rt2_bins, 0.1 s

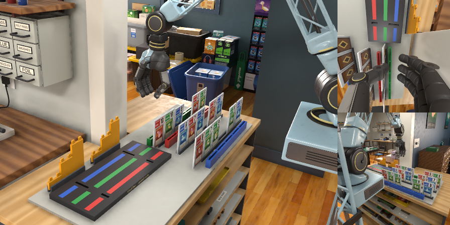R 718 80 252, 8 -1 -100, 99 -6 8, 22, tips 0 -24 176, 30 21 178, 0 21 178, -30 22 178. Base. Camera 92 1245 743, 39 -83 -40, -89 -45 5

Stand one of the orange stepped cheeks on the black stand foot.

0 134 151 130 128 128 128 218 128 128 128 128 128 128 128 128 128 128 128 128 128 128 128
